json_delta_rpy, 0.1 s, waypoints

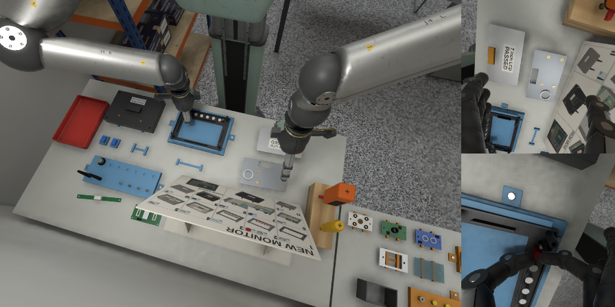R 252 -100 28, -6 -3 -100, -94 -34 7, 6, tips 0 -14 129, 23 90 139, 0 10 130, -23 90 139. L 383 260 186, -1 1 -100, 98 19 -1, 126, tips 0 76 145, 23 -74 147, 0 -74 147, -23 -74 147. Base. Camera 642 184 789, -33 -11 -94, -26 97 -2

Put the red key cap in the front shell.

{"right": {"position": {"x": -1.0, "y": -0.5, "z": -2.5}, "rotation": {"roll": 0.3, "pitch": 0.1, "yaw": 0.2}, "grip": 0.01, "thumb": {"thumb_x": 0.0, "thumb_y": 3.0, "thumb_z": -2.0}, "index": {"index_x": 0.0, "index_y": -0.3, "index_z": 0.2}, "middle": {"middle_x": 0.0, "middle_y": -2.7, "middle_z": -1.7}, "ring": {"ring_x": 0.0, "ring_y": 4.7, "ring_z": -3.8}}, "left": {"position": {"x": 0.1, "y": -0.5, "z": 0.1}}, "base": {"forward": 0.6, "left": 0.1, "turn_left": 0.0}}
